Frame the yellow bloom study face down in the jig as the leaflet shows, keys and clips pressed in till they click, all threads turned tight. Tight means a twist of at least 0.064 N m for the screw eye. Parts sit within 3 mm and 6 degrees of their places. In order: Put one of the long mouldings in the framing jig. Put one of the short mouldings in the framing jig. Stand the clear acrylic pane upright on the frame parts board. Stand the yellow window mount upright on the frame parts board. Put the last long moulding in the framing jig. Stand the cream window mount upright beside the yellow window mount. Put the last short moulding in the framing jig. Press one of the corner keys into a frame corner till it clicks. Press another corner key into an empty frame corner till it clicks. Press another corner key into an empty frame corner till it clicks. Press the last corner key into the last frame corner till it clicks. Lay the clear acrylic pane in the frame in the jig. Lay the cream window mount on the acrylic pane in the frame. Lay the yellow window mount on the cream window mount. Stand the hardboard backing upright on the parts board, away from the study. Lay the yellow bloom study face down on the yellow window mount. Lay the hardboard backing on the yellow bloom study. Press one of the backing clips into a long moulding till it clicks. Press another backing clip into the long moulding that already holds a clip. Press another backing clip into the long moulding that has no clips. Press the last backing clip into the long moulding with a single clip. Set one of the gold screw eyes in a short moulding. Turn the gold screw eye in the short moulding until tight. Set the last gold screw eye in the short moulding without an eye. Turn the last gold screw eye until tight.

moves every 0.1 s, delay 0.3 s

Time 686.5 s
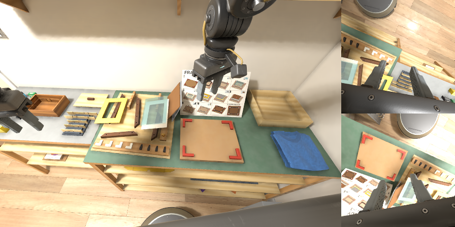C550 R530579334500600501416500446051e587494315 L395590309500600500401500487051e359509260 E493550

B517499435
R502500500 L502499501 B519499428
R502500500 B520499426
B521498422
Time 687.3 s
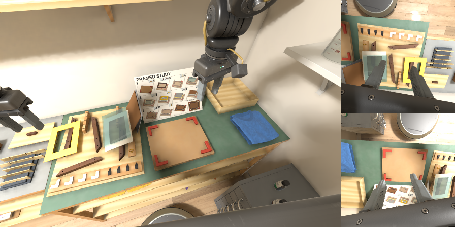C550 R531579334500600500415500447051e586494316 L395590309500600500401500487051e358509256 E493550

B511499461
R498499498 B507500475
L498500498 B503500489
hold
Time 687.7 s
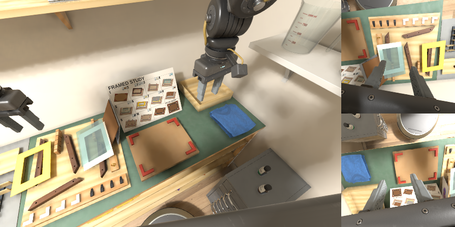C550 R530580334500600500415500447051e586494314 L395590309500600500401500487051e358509258 E493550

R498499498
R499499499
hold
hold
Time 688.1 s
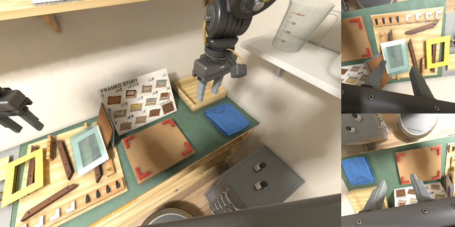C550 R530580334500600500415500447051e588494314 L395590309500600500401500487051e359509261 E493550

hold
hold
hold
E507501
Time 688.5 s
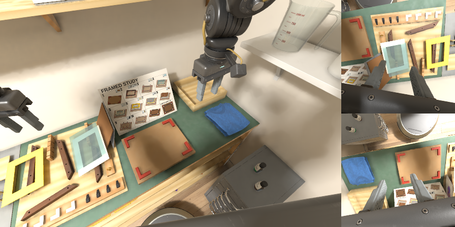C550 R530580334500600500415500447051e587494314 L395590309500600500401500487051e359509261 E493550

E529502
E560505
E587506
E595507
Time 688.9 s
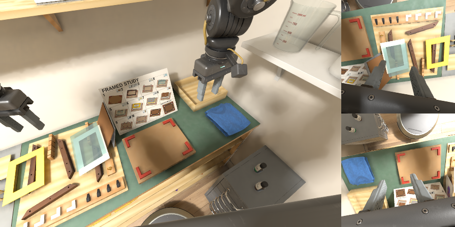C550 R532579334500600500415500448051e589494313 L396590310500600500401500488051e359509263 E493550

E581506
hold
hold
hold
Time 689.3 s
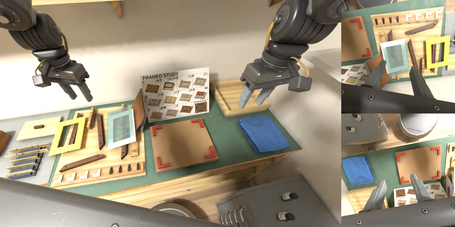C552 R564579318500600500402500479051e611493280 L429590341500600500402500522051e378509308 E513551

hold
hold
hold
hold
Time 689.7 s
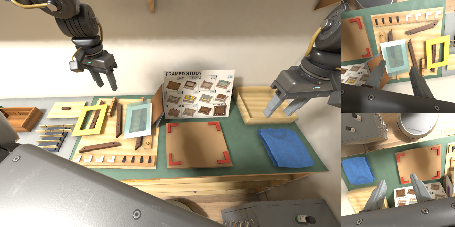C552 R575579310500600500400500492051e617493265 L443590349500600500406500534051e389509323 E520552

L498508503500499500500
L495517507500497500500
L491532512500494500500
L487543518500492500500
L485552521500491500500e497528512
L484555522500491500500e497531512
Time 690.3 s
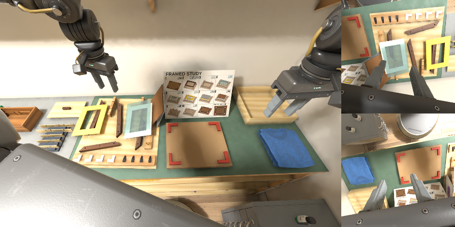C552 R575579310500600500400500492051e617493266 L441596352500600500405500530051e388513326 E520552

L484556522501490500500e497537512
L484556522501490500500e495544511
L484556522501490500500e498543510
L483557523501490500500e500545509
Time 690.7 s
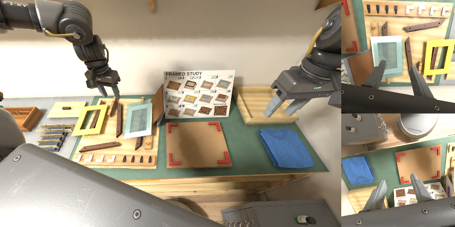C552 R575579309500600500400500492051e617493265 L436615359500600499402500519051e388522329 E520552

L484556523501490500500
L484557523501490499500e505541507
L485556523501490499500e508539508
L484555522501490500500e512536507
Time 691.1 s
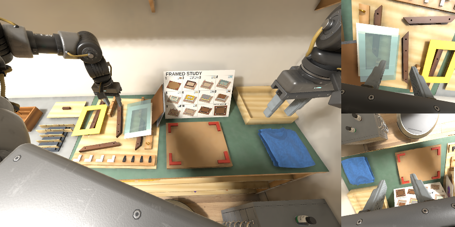C552 R575579309500600500400500492051e617493265 L429638369500600499400500505051e388539334 E520552

L485555522501490500500e518535510
L486554521501491500500e521535509
L489550518501492500500e522535508
L492543514501494500500e520531504
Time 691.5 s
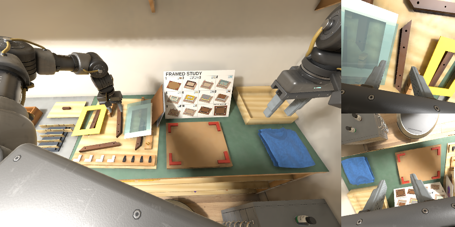C552 R575579309500600500400500492051e617493265 L423661378500600499400500491051e392555337 E520552

L496527507e512519501
hold
hold
hold
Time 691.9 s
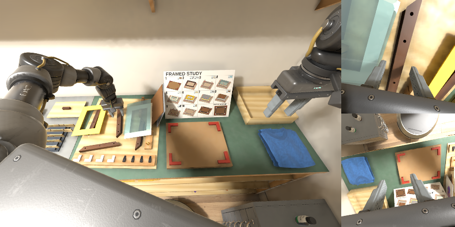C552 R575579309500600500400500492051e617493265 L418680384500600499402499481051e400568340 E520552

hold
hold
L500500501
L500500501
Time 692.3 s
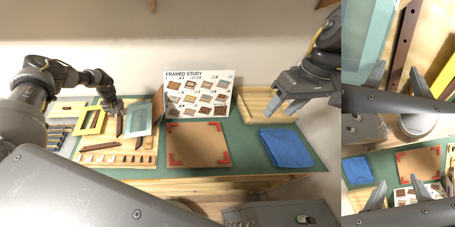C552 R575579309500600500400500492051e617493266 L418681384500600500402500481051e401570341 E520552

hold
L501500500
hold
hold
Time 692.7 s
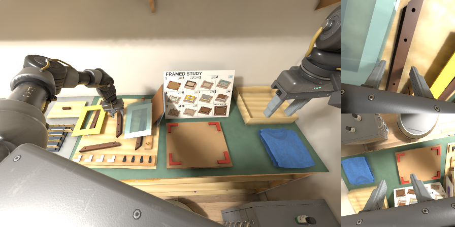C552 R575579309500600500400500492051e617493265 L418681384500600500402500481051e402570341 E520552

hold
L499506499
L498513499
L498516499
L499513500
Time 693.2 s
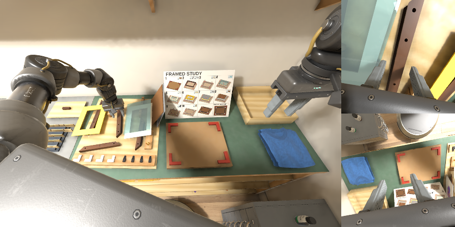C552 R575579309500600500400500492051e617493265 L418682384500600500402500481051e402571341 E520552

L500508500
hold
hold
L500499500501500500460
